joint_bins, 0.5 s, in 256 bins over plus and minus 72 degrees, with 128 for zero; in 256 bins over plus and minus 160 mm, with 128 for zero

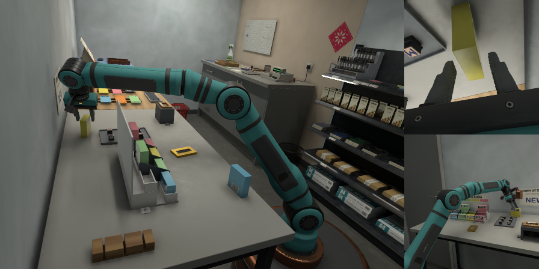R joints 18 35 56 -28 84 81, 932 -395 74, -6 -47 -88, 99 -12 0, 46. Base. Camera 832 675 453, -34 -86 -38, -94 32 11

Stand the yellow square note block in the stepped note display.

128 128 128 128 128 128 45 128 128 128
